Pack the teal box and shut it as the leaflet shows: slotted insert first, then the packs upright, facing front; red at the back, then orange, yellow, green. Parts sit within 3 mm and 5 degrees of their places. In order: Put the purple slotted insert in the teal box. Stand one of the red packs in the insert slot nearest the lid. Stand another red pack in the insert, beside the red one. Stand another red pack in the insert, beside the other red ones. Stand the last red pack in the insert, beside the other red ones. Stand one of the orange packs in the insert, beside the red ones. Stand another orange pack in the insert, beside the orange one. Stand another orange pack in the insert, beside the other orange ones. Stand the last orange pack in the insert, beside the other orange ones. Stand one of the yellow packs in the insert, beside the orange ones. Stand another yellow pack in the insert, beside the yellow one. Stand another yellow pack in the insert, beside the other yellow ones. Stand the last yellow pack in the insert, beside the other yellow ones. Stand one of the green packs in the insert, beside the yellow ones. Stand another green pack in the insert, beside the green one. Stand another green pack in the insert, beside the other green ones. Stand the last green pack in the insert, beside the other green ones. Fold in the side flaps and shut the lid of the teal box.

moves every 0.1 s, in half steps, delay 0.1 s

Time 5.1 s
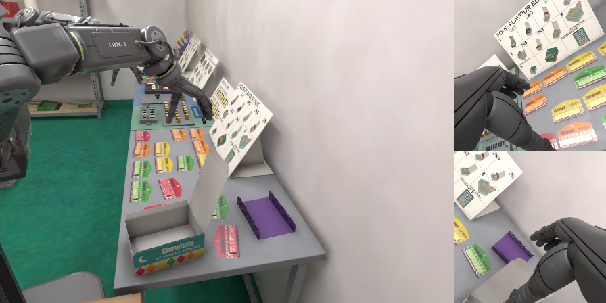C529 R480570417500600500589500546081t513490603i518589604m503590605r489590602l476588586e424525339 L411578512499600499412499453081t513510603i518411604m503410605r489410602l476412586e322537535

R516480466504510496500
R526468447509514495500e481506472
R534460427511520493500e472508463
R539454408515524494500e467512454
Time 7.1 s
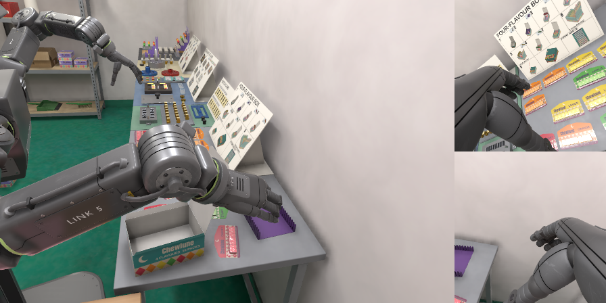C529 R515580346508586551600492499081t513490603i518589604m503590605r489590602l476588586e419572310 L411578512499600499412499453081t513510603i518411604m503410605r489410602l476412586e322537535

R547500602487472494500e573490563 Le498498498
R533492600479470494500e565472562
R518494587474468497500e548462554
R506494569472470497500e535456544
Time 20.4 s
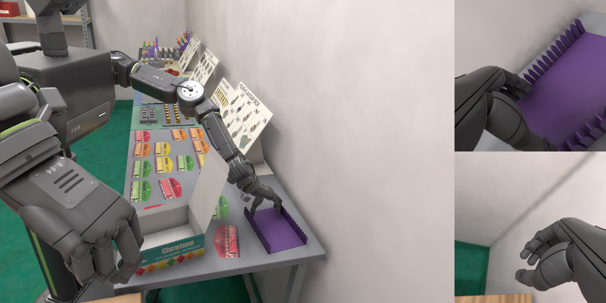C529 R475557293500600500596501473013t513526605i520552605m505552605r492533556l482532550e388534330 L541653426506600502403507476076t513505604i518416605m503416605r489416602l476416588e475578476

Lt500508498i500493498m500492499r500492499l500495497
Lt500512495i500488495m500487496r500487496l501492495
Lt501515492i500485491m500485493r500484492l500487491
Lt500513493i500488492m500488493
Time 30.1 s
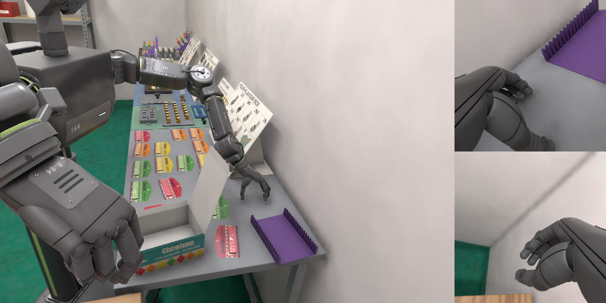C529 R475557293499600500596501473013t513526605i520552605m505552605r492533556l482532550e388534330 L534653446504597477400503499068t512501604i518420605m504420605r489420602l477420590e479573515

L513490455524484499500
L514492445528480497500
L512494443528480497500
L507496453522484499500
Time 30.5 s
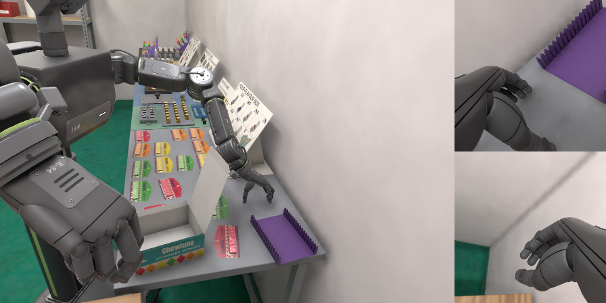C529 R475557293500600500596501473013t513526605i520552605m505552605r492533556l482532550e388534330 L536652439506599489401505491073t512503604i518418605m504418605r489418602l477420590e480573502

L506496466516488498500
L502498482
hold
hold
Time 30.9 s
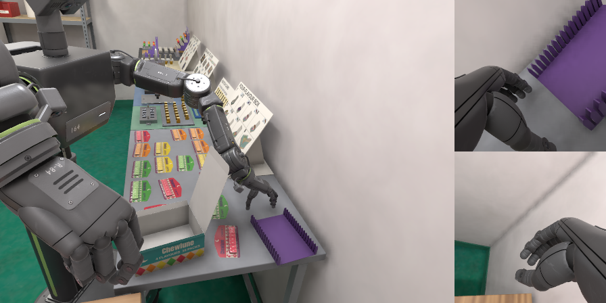C529 R475557293500600500596501473013t513526605i520552605m505552605r492533556l482532550e387534330 L538652432507600501402507483073t512503604i518418605m504418605r489418602l477420590e479575488

hold
hold
L498490502496500500500e502492498
L500482500492498499500
L505472493486496498500
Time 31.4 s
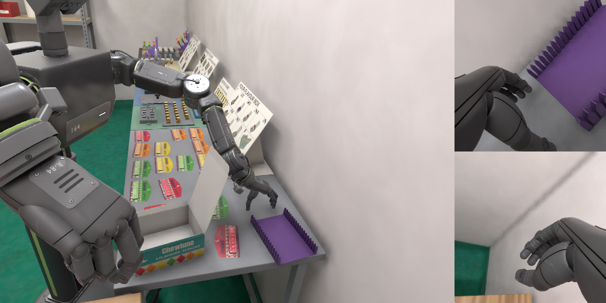C529 R475557293500600500596501473013t513526605i520552605m505552605r492533556l482532550e387534330 L538651431507600501402507483073t512503604i518418605m504418605r489418602l477420590e479575488

L510468485480494498500
L517470474472494495500
L522480464468492494500
L527494457470492495500
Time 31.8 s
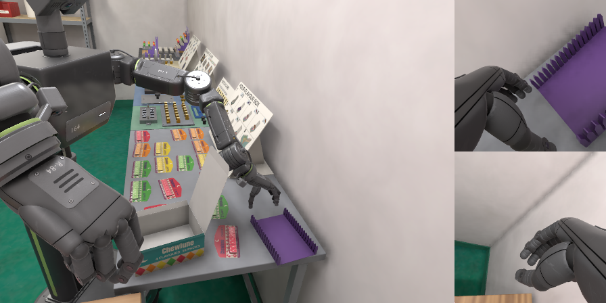C529 R475557293500600500596501473013t513526605i520552605m505552605r492533556l482532550e387534330 L540646427509599488403507479073t512503604i518418605m504418605r489418602l477420590e479573489

L527510455476494495500
L522526462
L515536476
L505536489
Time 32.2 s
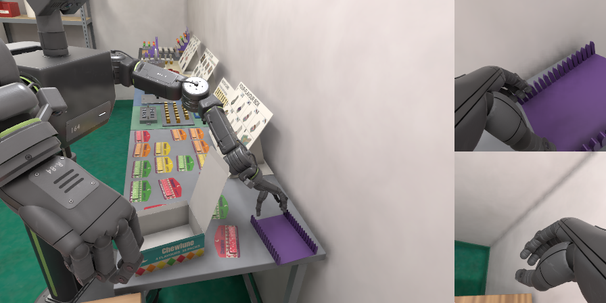C529 R475558293500600500596501473013t513526605i520552605m505552605r492533556l482532550e387534330 L545648419512596476403505475073t512503604i518418605m504418605r489418602l477420590e476579481

L500530496498500498500
L498520502
L498512502t500502500i500498500m500498500r500498500l500496498
Lt501507499i500493499m500492500r500494500l500494497
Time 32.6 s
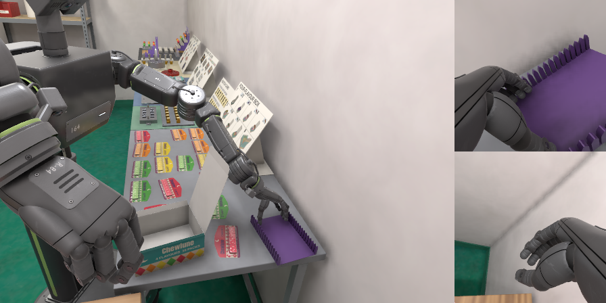C529 R475557293500600500596501473013t513526605i520552605m505552605r492533556l482532550e387534330 L546653418512596475403506475073t512503604i518418605m504418605r489418602l477420590e475583479

L498502504t501512496i500488496m500487497r500488497l500489494
L498500504t500511496i500490496m500489497r500488497
Lt500510496m500491497
Lt501512495m499489496r500494498l500496497
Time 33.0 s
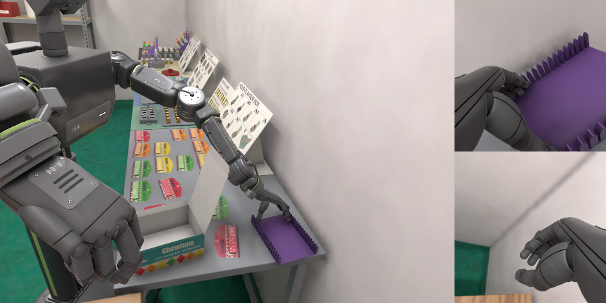C529 R475557293500600500596501473013t513526605i520552605m505552605r492533556l482532550e387534330 L546654418513596475403506475081t512507603i518406602m504412604r490408601l477410585e474583478

Lt502514494m499488496r500494497l499497497
Lt502516493m499487495r500494497
Lt503518492m498485495r500493496
Lt503520491m498485494
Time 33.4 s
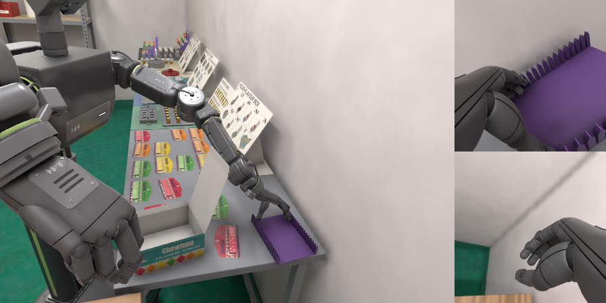C529 R475557293500600500596501473013t513526605i520552605m505552605r492533556l482532550e387534330 L546654418513596475403506475081t511507603i518404601m504410603r490406600l477409584e474583478

Lt503519491m498488496r500495498
Lt502512495i500501500m499493498r500497499
Lt502504498i500506502m499497499
Lt502492501i499512503m499501500
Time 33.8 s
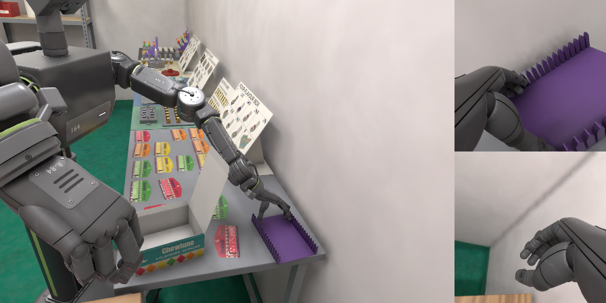C529 R475557293500600500596501473013t513526605i520552605m505552605r492533556l482532550e387534330 L546654418513596475403506475081t511506603i518405601m504410603r490406599l477409584e474583478

Lt502479502i499517504m499505501
Lt502481502m500505501
Lt499519495i501488496m500493498
Lt499527494
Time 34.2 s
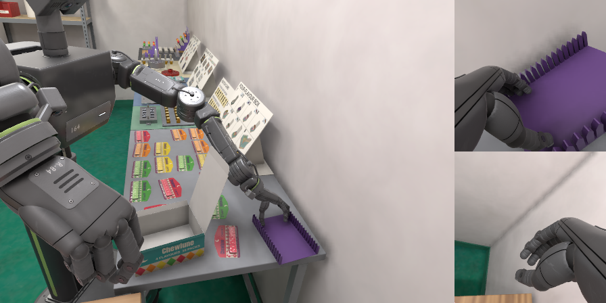C529 R475557293500600500596501473013t513526605i520552605m505552605r492533556l482532550e387534330 L546654418513596475403506475060t513490605i517421605m503413604r490403598l477409583e474583478

hold
Lt501516495m500493499
Lt502517494m499491498
Lt503519493m499489497r499496498
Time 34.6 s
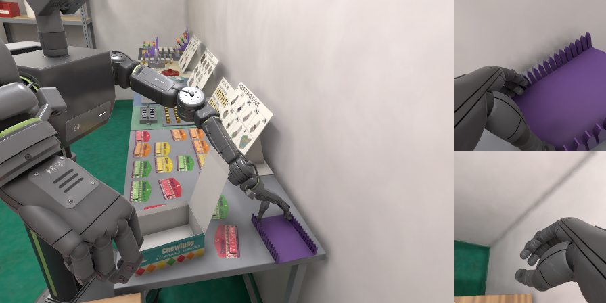C529 R475557293500600500596500473013t513526605i520552605m505552605r492533556l482532550e387534330 L546654418513596475403506475081t510505603i518405600m504411603r490406600l477408583e474583478

L496498504t503519492m499488497r498495498
L495496506t504521491m499487496
L495494511t503522489m499486495r498494498l499497498
L492496521t505524488m499485494e510486519
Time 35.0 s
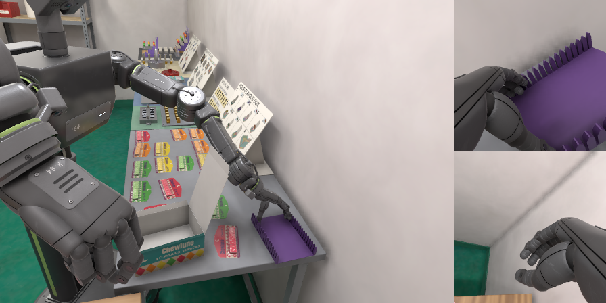C529 R475557293500600500596501473013t513526605i520552605m505552605r492533556l482532550e388534330 L546654418513596475403506475081t511508604i518405600m504410604r490406600l477408583e475583479

L484496534500502500500t505525486m499484494r499493497l500498499
L476498550500504500500t506526485m498482493r499492497
L471498561500506502500t506527484m498481493r499491496
L470498567500506502500t506527483m498480492
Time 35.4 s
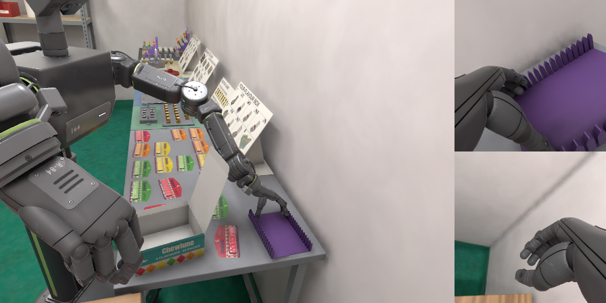C529 R475557293500600500596501473013t513526605i520552605m505552605r492533556l482532550e388534330 L544654423513596475403507476081t511508604i518405600m504411604r489407600l476406581e477580486

L468498569500506502500t506529482m498479491r499491496
L468498569500506502500t506530481m498478490r499490495
L468500567500506502500m498477490
L470500565500506502500t507530481m497477489r500490495e498484568
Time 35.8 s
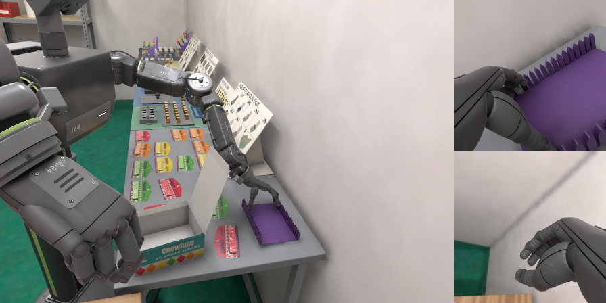C529 R475557293499600500596501473013t513526605i520552605m505552605r492533556l482532550e388534330 L538653435512596475402507479081t512508604i518405600m504410604r489406600l476406581e480576501

L476502556t504528482m497480491r500490495e498484550
L481502542500504502500t504526485i500497499m496481492r500492496e498490536
L489502527t501500500i500503503m498498502r500503502l500505504
Lt500496501i500509505m499508504r500510503l500509506
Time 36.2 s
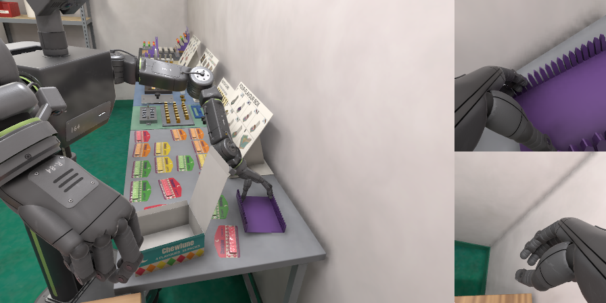C529 R475557293500600500596501473013t513526605i520552605m505552605r492533556l482532550e388534330 L534653445511596474402507483081t513509603i518405601m505405601r489404598l476406581e479574512

L497504506t499496500i500513504m499510503r500512504l500507505
Lt499500500i500507502m499512502r500510502l500504503
L500496498t499500500i500503500m500504500
L501490492504500500500t500498500i500505501m500503500l500503502
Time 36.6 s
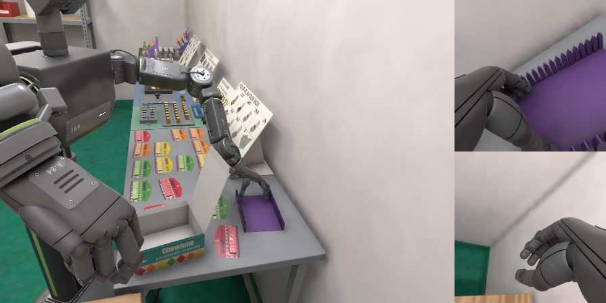C529 R475558293499600500596501473013t513526605i520552605m505552605r492533556l482532550e388534330 L533654446510596474402506483078t513507604i518416605m503416605r489416602l476414587e479574513

L505486476514500502500t501476502i499517502m500508501
L511488459524498503500t500502500i500501500m500501500l500501500
L516490445530498503500t500499500i500497499m500501500l500501500
L517492440534498504500t500509499i500492499m500497500
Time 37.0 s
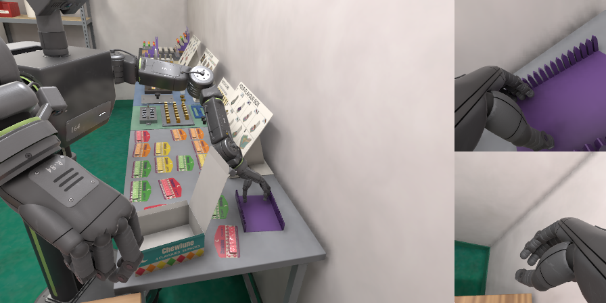C529 R475557294500600500596500473013t513526605i520552605m505552605r492533556l482532550e388534330 L535652441509598484402506483064t513499606i518424606m503420605r489417602l477418589e480573502

L514492447528498503500t500503499i500496499
L508494461520500502500m500499500e490520426
L504496478512500501500e491520457
hold
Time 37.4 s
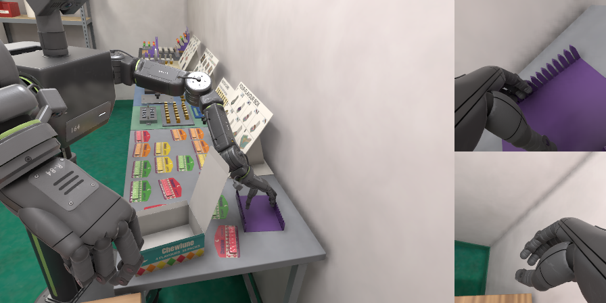C529 R475558293500600500596501473013t513526605i520552605m505552605r492533556l482532550e387534330 L538652433507600499402506483073t513503605i518418605m503418606r489417602l477420590e479574490

L498500500
hold
hold
hold
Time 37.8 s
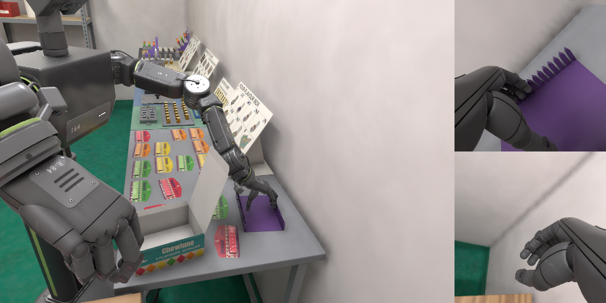C529 R475557293500600500596501473013t513526605i520552605m505552605r492533556l482532550e388534330 L538652432506600502402507483073t513504605i518418605m503418605r489417602l477420590e479576488

L494502501500508498500
L490504501500516498500
L488506501500520500500
L488508501498518500500
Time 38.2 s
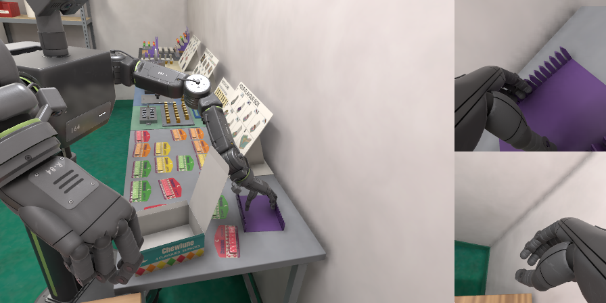C529 R475557293500600500596501473013t513526605i520552605m505552605r492533556l482532550e388534330 L537652431507600501401507489073t513504605i518418605m503418605r489417602l477420590e479576489

L492508501498512500500
L494508501
L498506502
L498504502t500503500i500497500m500497500r500497500l500495498
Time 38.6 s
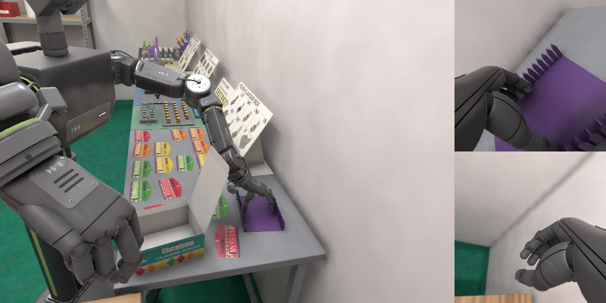C529 R475557293500600500596501473013t513526605i520552605m505552605r492533556l482532550e388534330 L536654431507600500400507496073t513504605i518418605m503418605r489417602l477420590e479576491

Lt500508498i500492498m500491499r500492499l500493496
Lt500513495i500488495m500486496r500487496l499486492
Lt499514493i500486493m500485493r501487495l500488492
Lt499515493r501490495
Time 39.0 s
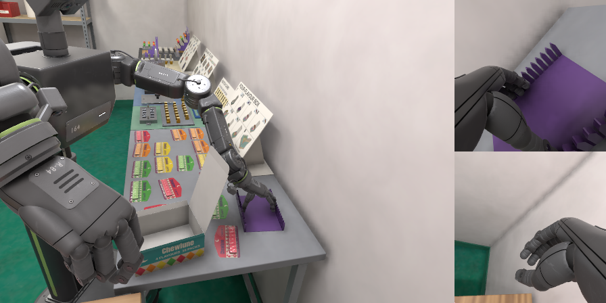C529 R475557293500600500596501473013t513526605i520552605m505552605r492533556l482532550e388534330 L536654431507600500400507496081t511508603i518406601m504412604r489407600l477409584e479576491

Lt499517491m499484493
Lt502521490i500496498m499483493r500492495l499497497
Lt504524487i500496498m499482492r500492495l499497497
Lt505527485i500495497m499481491r500491495
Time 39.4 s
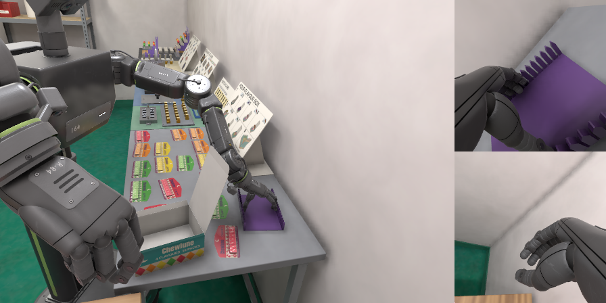C529 R475557293500600500596501473013t513526605i520552605m505552605r492533556l482532550e388534330 L536655431507600500400507496081t509506603i518402599m504409602r490403597l477406581e479576491

Lt505530483m498480491r500491495
Lt503520491i500501501m499489497r500495498l499496497
Lt503502499i500506503m499495499r500496499
Lt503498499i499508503m499497499
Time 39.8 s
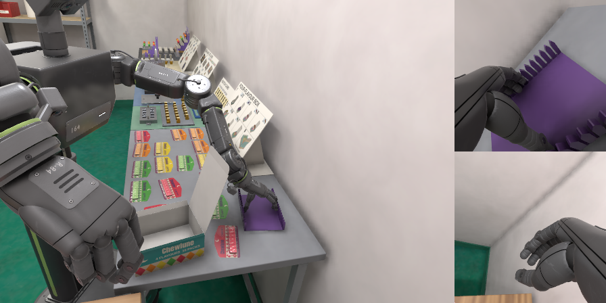C529 R475557293500600500596501473013t513526605i520552605m505552605r492533556l482532550e388534330 L536655431507600500400507496081t511504604i518403599m504407601r490402596l476403579e479576491

Lt502503499i500504502m499496499
Lt501509497i500499500r500498499
Lt501514496i500496499m500495499
L496500502t501516495i500496498
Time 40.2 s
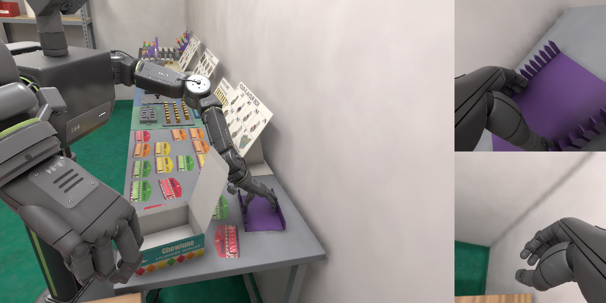C529 R475557293500600500596500473013t513526605i520552605m505552605r492533556l482532550e388534330 L536654431507600500400507496080t511500604i518406601m504408601r490402597l476402578e479576491

Lt501517495m499492497
L494498503t501517495i500498499
L496498504t502517495i500498499
Lt502517494
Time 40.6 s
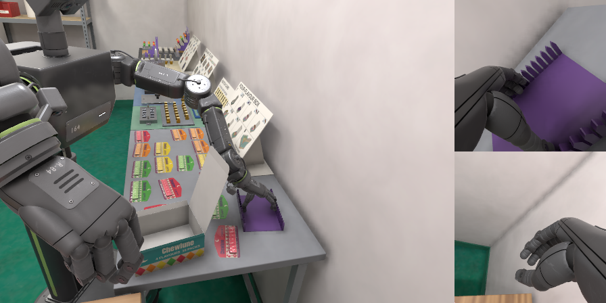C529 R475557293500600500596501473013t513526605i520552605m505552605r492533556l482532550e388534330 L535655431507600500400507496081t511502604i518403599m504410602r490404598l476402578e479576491

Lt502517494
Li500498499
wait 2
L498498502t501516494i500497498m499489496
Lt501517493i500496498m499488496r500494497l500499499
Lt501518493i500495498r500493497
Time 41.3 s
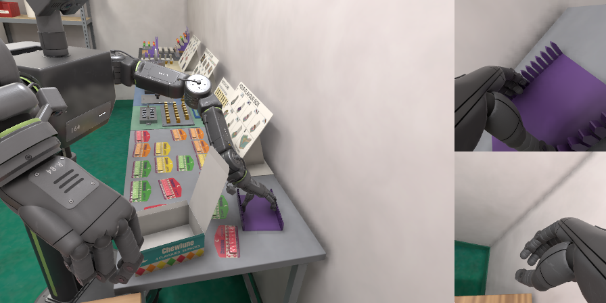C529 R475557293500600500596501473013t513526605i520552605m505552605r492533556l482532550e388534330 L535655431507600500400507496081t510506603i517403599m504410602r490404598l476402578e479576491

Lt502518492i500495497m499487495r500493497
Lt503522490i500495497m499485495r499493496l500499499
Lt504525488i500495497m499484494r499492496
Lt504528485i500494497m499482493r499491495
